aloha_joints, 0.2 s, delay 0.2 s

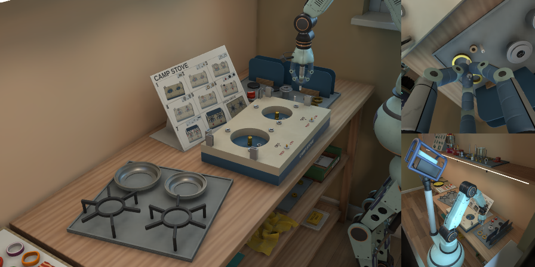R joints -3 22 121 -1 32 69, 409 23 950, 1 0 -100, 42 -91 1, 1, tips 0 -7 145, 8 5 146, -9 5 146. Torso joints 309. Base. Camera -267 1684 1714, 51 -71 -49, -82 -56 -4
[-0.059, 0.381, 2.109, -0.019, 0.552, 1.213, 0.01, 0.000, -0.007, 0.145, 0.008, 0.005, 0.146, -0.009, 0.005, 0.146, 0.309, 0.000, 0.000, 0.000]

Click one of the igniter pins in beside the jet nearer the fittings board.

[-0.267, 0.364, 2.092, -0.044, 0.592, 0.885, 0.11, 0.000, 0.012, 0.134, -0.017, -0.009, 0.126, 0.015, -0.009, 0.127, 0.309, 0.000, 0.000, 0.000]
